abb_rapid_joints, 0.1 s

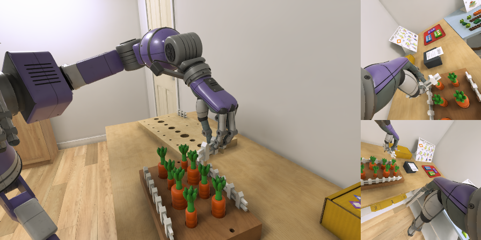R joints 157 20 -79 131 -87 100 -70, 355 16 283, 0 0 -100, 100 0 0, 96, tips 15 -12 123, 21 106 124, 4 106 125, -13 107 122. L joints -25 122 61 88 98 -53 14, 622 303 206, 0 1 -100, -97 26 1, 8, tips 15 -35 124, 24 -58 125, 6 -58 125, -11 -43 56. Torso joints 307. Base. Camera 781 -59 391, -53 78 -32, 84 55 -5
T_ROB_R: MoveAbsJ [156.8,20.4,-79.2,131.1,-87.0,99.7,-69.5], vmax, fine, tool0;
T_ROB_R: g_MoveTo 96.0;
T_ROB_R: Set_thumb [14.9,-12.0,123.1];
T_ROB_R: Set_index [21.1,105.6,124.2];
T_ROB_R: Set_middle [3.9,106.3,125.3];
T_ROB_R: Set_ring [-12.5,106.7,121.6];
T_ROB_L: MoveAbsJ [-24.7,122.1,61.3,88.0,97.5,-53.2,13.9], vmax, fine, tool0;
T_ROB_L: g_MoveTo 7.6;
T_ROB_L: Set_thumb [14.8,-35.4,124.2];
T_ROB_L: Set_index [23.9,-57.9,125.4];
T_ROB_L: Set_middle [6.5,-58.2,125.0];
T_ROB_L: Set_ring [-10.7,-43.3,55.6];
Set_torso [307.5];
Set_base [0.0,0.0,0.0];

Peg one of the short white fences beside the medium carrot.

T_ROB_L: MoveAbsJ [-28.9,130.2,65.7,79.3,107.4,-53.1,-0.5], vmax, fine, tool0;
T_ROB_L: g_MoveTo 0.0;
T_ROB_L: Set_thumb [15.8,-45.4,121.2];
T_ROB_L: Set_index [22.9,-53.0,123.1];
T_ROB_L: Set_middle [5.9,-55.1,123.6];
T_ROB_L: Set_ring [-10.7,-43.4,55.6];
Set_base [-0.1,-0.2,0.0];
